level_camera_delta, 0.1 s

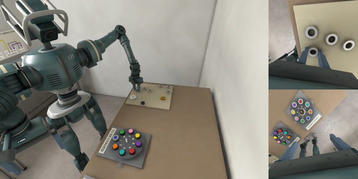R -318 377 229, 0 100 0, -78 0 -62, 110. L -37 659 964, 0 100 0, 82 0 -57, 32. Base. Camera 1542, -5 56 82, 100 9 0

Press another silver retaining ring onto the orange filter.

R500500500 L500485499500500500490 B500500500
